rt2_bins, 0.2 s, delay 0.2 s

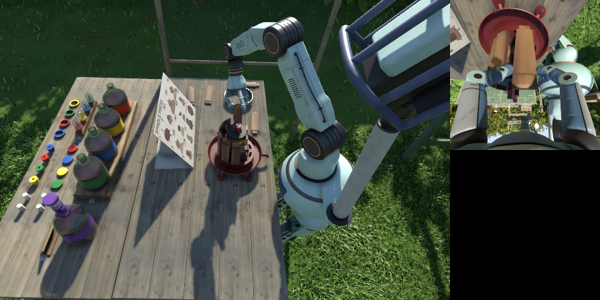R 277 -309 251, -14 49 -86, -94 21 27, 98, tips 0 -30 147, 23 16 148, -98 57 127. Base. Camera 337 651 1165, 0 -61 -79, -100 -3 3

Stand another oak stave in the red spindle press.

0 129 134 123 129 128 125 105 128 128 128 128 128 128 128 128 128 128 128 128
